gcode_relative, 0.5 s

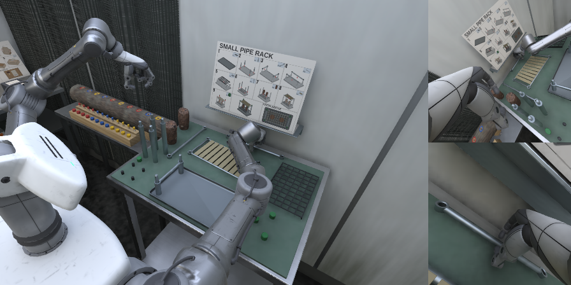R 929 -62 16, 20 0 -98, 98 0 20, 10, tips 17 32 122, 18 70 124, 7 47 80, -11 43 71. L 608 332 336, 0 0 -100, -88 48 0, 21, tips 16 -25 122, 17 -77 124, 6 -47 80, -11 -44 72. Base. Camera -2 -364 745, 69 40 -60, 52 -85 4

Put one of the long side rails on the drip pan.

T1 G91 G1 X0.1 Y0.3 Z-0.8 A0.0 B0.0 C0.0 S4.2
T1 M100 (thumb) -0.1 4.1 -0.2
T1 M100 (index) 0.0 -5.0 0.0
T2 G91 G1 X0.0 Y0.0 Z0.0 A0.0 B0.0 C0.0 S20.5
